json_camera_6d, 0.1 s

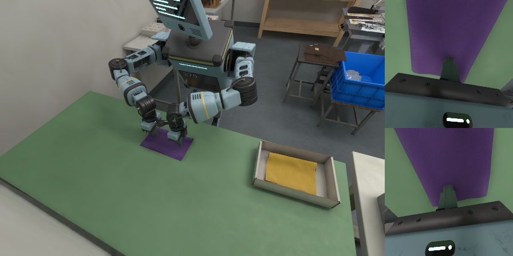R -203 34 986, 5 68 73, -41 68 -60, 0. L -65 78 937, 6 68 73, 41 -68 60, 0. Base. Camera 751, -5 -68 -73
{"right": {"position": [-0.203, 0.034, 0.986], "rotation": [0.911, 0.273, -0.309, -0.410, 0.684, -0.604], "gripper": 0.000}, "left": {"position": [-0.065, 0.078, 0.937], "rotation": [-0.910, -0.266, 0.318, 0.411, -0.683, 0.604], "gripper": 0.000}, "base": [0.000, 0.000, 0.000]}

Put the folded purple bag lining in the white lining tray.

{"right": {"position": [-0.203, 0.037, 0.988], "rotation": [0.909, 0.274, -0.313, -0.413, 0.683, -0.602], "gripper": 0.000}, "left": {"position": [-0.064, 0.081, 0.938], "rotation": [-0.911, -0.263, 0.317, 0.407, -0.685, 0.604], "gripper": 0.000}, "base": [-0.004, 0.000, 0.000]}
